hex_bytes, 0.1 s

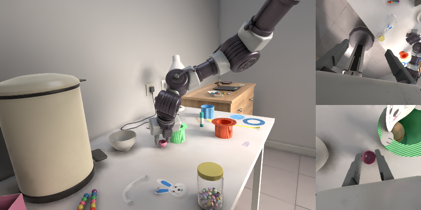R -7 355 716, -13 86 50, 97 0 26, 36. L 31 -127 247, 0 100 0, 4 0 100, 104. Camera 373, -2 26 96, 100 7 0

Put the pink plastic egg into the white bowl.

8337FB7AD800800800AC1800800800800800800000
